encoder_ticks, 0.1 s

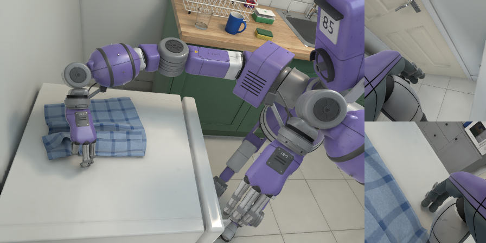R joints -57 125 82 38 137 -73 -97, 619 -451 867, 21 -4 -98, 39 92 5, 73, tips 16 -1 123, 24 88 125, 7 88 125, -10 40 66. L joints 143 17 -80 97 -106 96 -102, 531 -34 1069, 0 0 -100, -100 0 0, 96, tips 15 12 123, 21 -106 124, 4 -106 125, -13 -107 122. Torso joints 319. Camera 872 -68 1510, -64 -29 -71, -59 77 23
1402,3467,2979,2482,3609,1220,947,73,16,-1,123,24,88,125,7,88,125,-10,40,66,3678,2240,1135,3154,843,3146,888,96,15,12,123,21,-106,124,4,-106,125,-13,-107,122,319

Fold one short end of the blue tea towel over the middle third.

1398,3470,2981,2466,3614,1212,937,81,16,-5,123,24,92,125,7,93,125,-10,40,66,3678,2240,1135,3154,843,3146,888,96,15,12,123,21,-106,124,4,-106,125,-13,-107,122,319
